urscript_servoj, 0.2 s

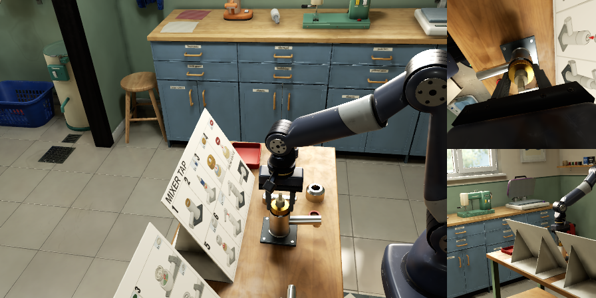R joints 18 24 93 -1 62 77, 446 -131 902, 0 -1 -100, 100 -9 0, 49. Torso joints 410. Camera 501 655 1649, 9 -81 -58, -100 -7 -6
servoj([0.3218, 0.4251, 1.6316, -0.0131, 1.0811, 1.3500])
rq_move(143)
set_torso([0.410])

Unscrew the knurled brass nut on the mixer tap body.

servoj([0.3247, 0.4296, 1.6269, -0.0001, 1.0997, 0.8698])
rq_move(166)
